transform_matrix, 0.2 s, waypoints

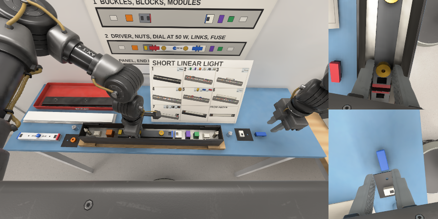R 386 -453 953, 0 0 -100, -100 2 0, 27. L 372 109 926, 0 0 -100, -99 16 0, 28. Base. Head 0 57. Camera 120 0 1495, 54 0 -84, 0 -100 0
right matrix: -0.024 -1.000 -0.003 0.386 -1.000 0.024 0.003 -0.453 -0.003 0.003 -1.000 0.953; gripper: 0.027
left matrix: -0.160 -0.987 0.003 0.372 -0.987 0.160 0.003 0.109 -0.003 -0.003 -1.000 0.926; gripper: 0.028
base: 0.000 0.000 0.000
head: 0.000 1.001

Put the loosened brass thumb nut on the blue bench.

left matrix: 0.040 -0.999 0.002 0.372 -0.999 -0.040 0.004 0.109 -0.004 -0.002 -1.000 0.926; gripper: 0.012
